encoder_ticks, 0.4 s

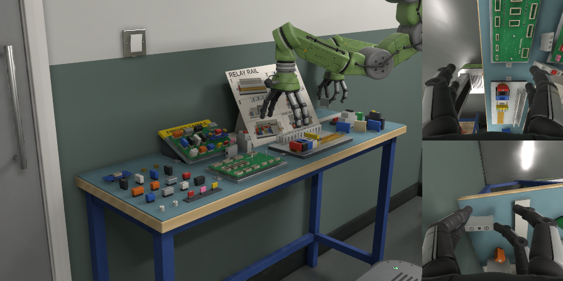R joints 5 18 29 50 140 118 -39, 587 -244 64, 0 0 -100, -99 12 0, 71, tips 18 -43 147, 18 43 147, -18 7 146, -18 -59 146. L joints 58 -24 72 65 120 148 -122, 280 518 164, 0 0 -100, 100 -4 0, 126, tips 18 74 147, 18 -74 147, -18 -74 147, -18 74 147. Torso joints 832. Base. Camera -640 1706 545, 69 -66 -29, -69 -73 -1
2107,2249,2379,2612,3640,3394,1610,71,18,-43,147,18,43,147,-18,7,146,-18,-59,146,2713,1774,2869,2788,3409,3738,665,126,18,74,147,18,-74,147,-18,-74,147,-18,74,147,832,0,0,2048

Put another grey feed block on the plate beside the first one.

1997,2051,2547,2758,3522,3585,1587,71,18,-43,147,18,44,147,-18,-2,141,-18,-47,147,2712,1774,2868,2788,3409,3737,666,126,18,74,147,18,-74,147,-18,-74,147,-18,74,147,832,0,0,2048
